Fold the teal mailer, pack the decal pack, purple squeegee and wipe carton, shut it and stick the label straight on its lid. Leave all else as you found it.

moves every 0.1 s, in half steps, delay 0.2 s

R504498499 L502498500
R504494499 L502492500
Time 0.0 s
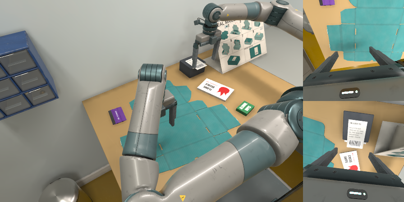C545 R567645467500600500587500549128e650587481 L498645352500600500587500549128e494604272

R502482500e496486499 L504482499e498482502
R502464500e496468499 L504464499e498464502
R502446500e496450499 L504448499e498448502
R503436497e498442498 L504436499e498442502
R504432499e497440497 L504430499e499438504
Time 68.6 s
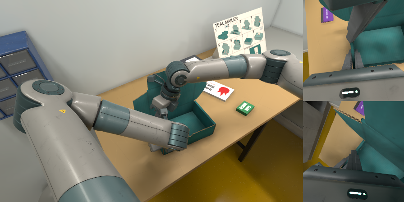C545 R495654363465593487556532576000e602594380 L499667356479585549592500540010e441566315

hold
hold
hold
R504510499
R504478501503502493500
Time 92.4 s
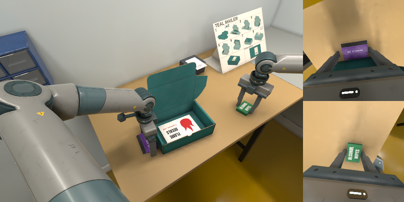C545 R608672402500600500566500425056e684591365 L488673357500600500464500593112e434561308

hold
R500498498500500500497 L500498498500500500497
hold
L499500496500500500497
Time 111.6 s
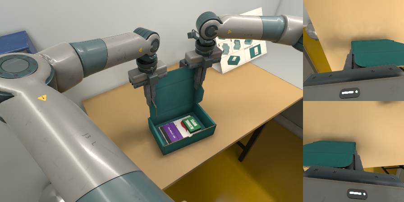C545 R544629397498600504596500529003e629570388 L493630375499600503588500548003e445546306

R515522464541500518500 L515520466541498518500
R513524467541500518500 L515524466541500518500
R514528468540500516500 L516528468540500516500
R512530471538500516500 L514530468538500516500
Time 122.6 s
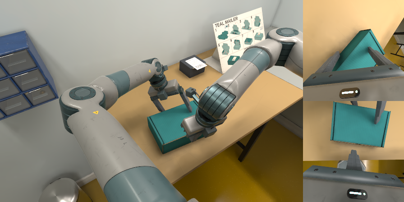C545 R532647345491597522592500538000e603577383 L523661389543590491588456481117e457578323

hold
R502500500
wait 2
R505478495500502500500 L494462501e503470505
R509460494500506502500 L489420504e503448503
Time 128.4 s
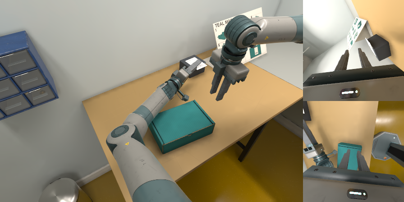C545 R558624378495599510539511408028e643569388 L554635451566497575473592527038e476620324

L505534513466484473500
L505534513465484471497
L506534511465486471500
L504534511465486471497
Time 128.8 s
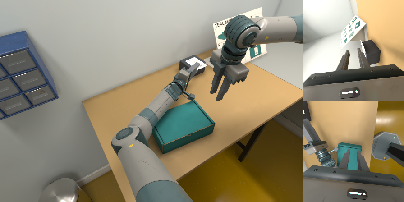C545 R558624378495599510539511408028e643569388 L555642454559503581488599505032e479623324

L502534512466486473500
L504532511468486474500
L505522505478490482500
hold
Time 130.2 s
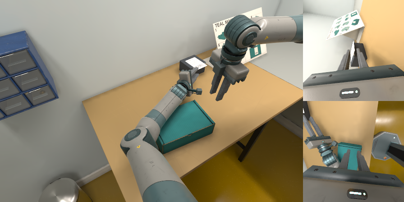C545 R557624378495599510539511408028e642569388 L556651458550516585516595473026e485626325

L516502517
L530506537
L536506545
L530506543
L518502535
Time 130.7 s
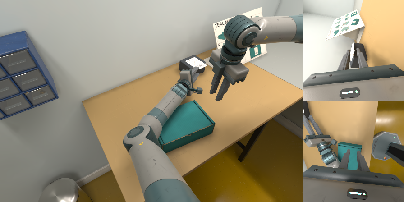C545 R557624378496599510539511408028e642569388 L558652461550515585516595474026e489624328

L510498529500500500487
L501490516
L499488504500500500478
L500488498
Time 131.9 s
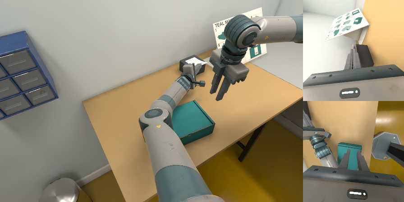C545 R557624378495599510539511408028e642569388 L562649470550515585516595474000e499615336

L493420479
L490426463
L484436446500502500500e437508471
L477450419500504498500e421528453
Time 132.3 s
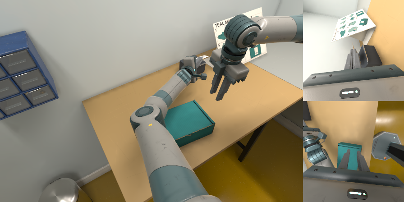C545 R557624378495599510539511408028e642569388 L561637469550516585516595473000e492611335

L468458398
L465466385500506498500
L462470379498506498500
L464480377498506498500
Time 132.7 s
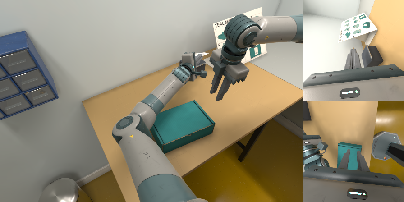C545 R557624378495599510539511408028e642569388 L558627457551516584516595473000e478616327

L464490377498506498500
L466502376500506498500
L464510377500506498500
L464520377498506498500
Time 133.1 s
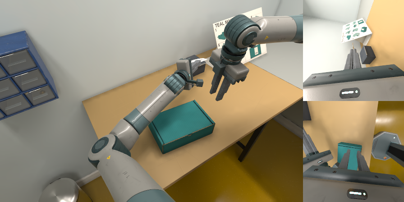C545 R557624378495599510539511408028e642569388 L550623435553517583515594471000e462622313

L464522379498506498500
L464522379498506498500
L466522378498508498500
L464524379
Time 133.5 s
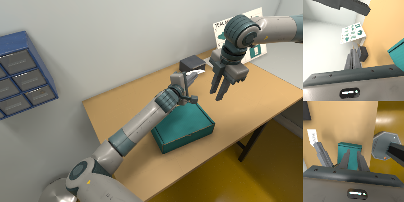C545 R557624378495599510539511408028e642569388 L543626414556517581515594469000e450626296

R496500501 L464524379498506498500
R473510510 L464524379498506498500
R447520521 L464522379498506498500
R429528529 L464522379498506498500
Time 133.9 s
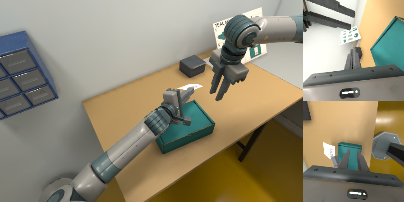C545 R557624378495599510539511408028e642569388 L536630392558518579515594468000e439628277

R423530533 L466522387498506498500
R423530531 L479514421
R427526530 L494506460
R451518521
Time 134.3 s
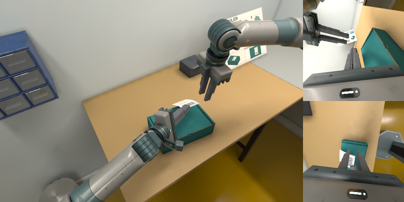C545 R546628382496600509539510408028e632572388 L529634371561519577514593466000e431625257

R478510511 L504500499
hold
hold
hold
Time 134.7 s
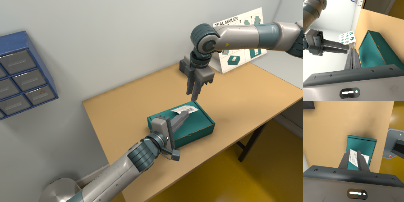C545 R536632387496600509539510408028e623574388 L528635366561519577514593466000e429623252

hold
hold
R504498501 L502500502
L504502501
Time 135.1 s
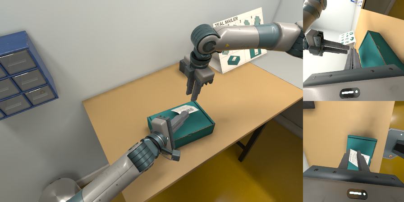C545 R536632387496599510539511408028e623574388 L528635366562519577514593466000e429623252

L504500501
hold
hold
L505522493495500497500
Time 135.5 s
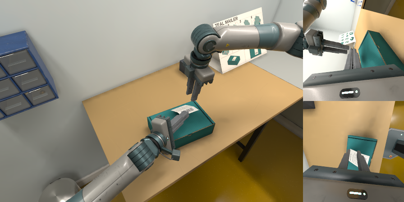C545 R536632387496599510539511408028e623574388 L528635367562519576514593466000e429623252

L506546489489500494500
L507562486486500493500
R499502496500500498500 L507558486489500494500
R482530483495500495500 L508550488491500498500
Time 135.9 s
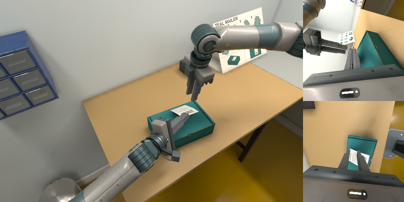C545 R536632387496599510539511408028e623574388 L528639366562520576516592463000e430624252

R463560469490498492500 L506540491494500499500
R453578463488498490500 L505524495
R456576466488500490500
R473568477
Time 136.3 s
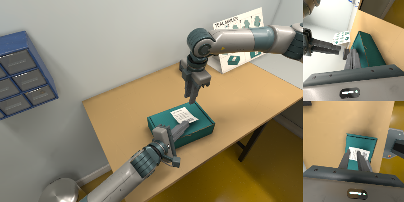C545 R533637385498600507539507408028e618576387 L529649364562523575518589458000e431627250

R489560488
R501548496
R503536497
R502520500
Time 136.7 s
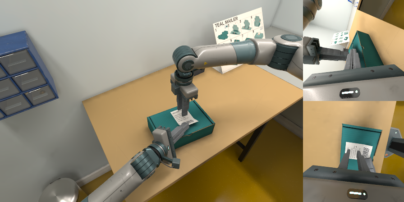C545 R526650380503600501539500408028e610584385 L529650364563523574518588457000e432628250

L502496498500500500510
L502496498500500500508
hold
hold
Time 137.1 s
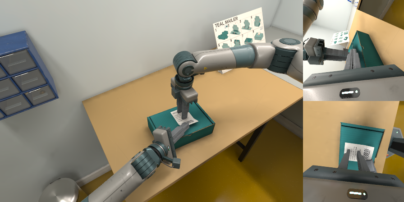C545 R527654380503600501539500408028e610586385 L529650364562524574518588457005e431628250

L503496495
L508492488
L512488477
L513486473
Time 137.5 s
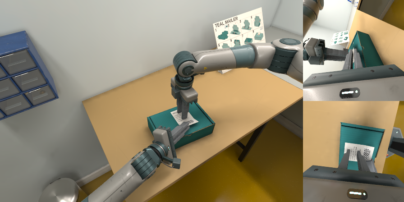C545 R527654380502600501539500408028e610586385 L530650363562524574518588457006e431628250

L509484474502500500503
L501482477
R502508500 L491478477502500500511
R502494500 L471464467504500501500
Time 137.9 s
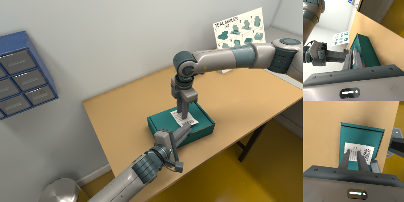C545 R527654380502600501539500408028e610586384 L531647359562523575518588457008e431628246

R502480498 L450448457507500503510
R506476489 L436438448509500504500
R511476475 L438436448509500504500
R522486459 L462454463
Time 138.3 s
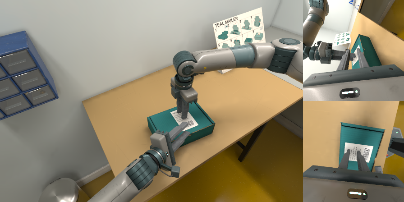C545 R527653380503600501539500408028e610586385 L526642354562522575518589459029e428622240

R526494451 L484476483
R522506461
R514516479
R504524491
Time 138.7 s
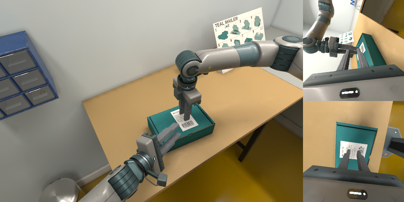C545 R529650374502600502539501408028e612585385 L518634347562520576516591462029e423610230

R501526496
R502520498
R504506499
R504484499
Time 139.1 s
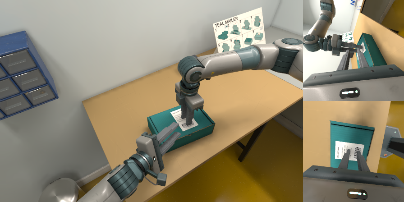C545 R530654372503600501539500408028e612587385 L517634347562520576516591462029e423610230

R505458503500498498508 L502500500
R507432515502498502500
R514420528505500503518
R519412543508500507500
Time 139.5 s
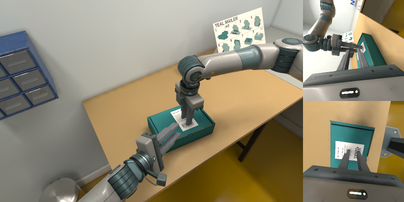C545 R530651372503600502540500408036e613584386 L517634348562520576516591462029e423610230

R524406556508500507512
R524402564510500508500
R523408561510500508500
R517436541
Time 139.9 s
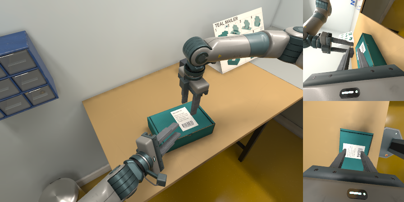C545 R533637379499600505540505408060e617577387 L517634347562520576516591462029e423610230

R510468518
hold
hold
hold
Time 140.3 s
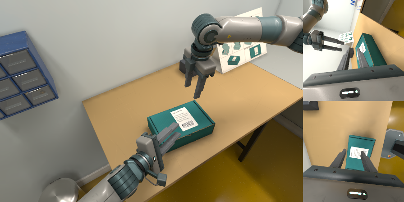C545 R536625387496599510540510409060e623569387 L517634347562520576516591462029e423610230

hold
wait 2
R505500497 L505498497
hold
hold
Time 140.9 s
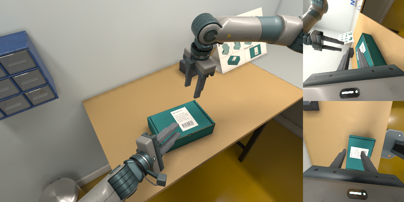C545 R536625387496599510540510409060e622569387 L517634347562520576516591462029e423610230

R502498500
hold
hold
hold
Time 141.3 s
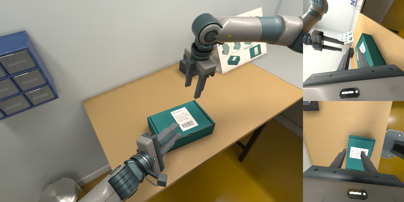C545 R536625387496599510540510409060e623569388 L518634347562520576516591462029e423610230

hold
hold
hold
hold
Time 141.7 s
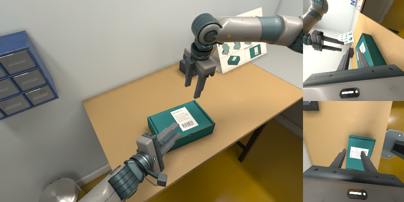C545 R536625387496599510540510409060e623569387 L518634347562520576516591462029e423610230

hold
hold
hold
hold
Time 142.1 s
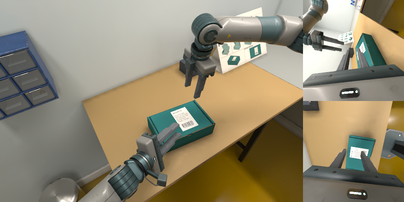C545 R536625387496599510540510409060e623569387 L518634347562520576516591462029e423610230

done
